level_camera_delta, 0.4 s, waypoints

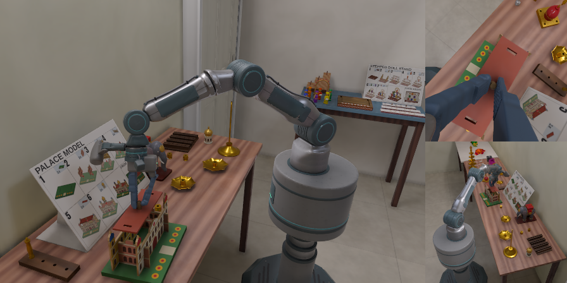R -211 595 806, 2 94 -33, -100 0 -5, 12. Base. Camera 778, 1 43 90, 100 -3 0

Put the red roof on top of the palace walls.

R500525505500500500488 B500500500
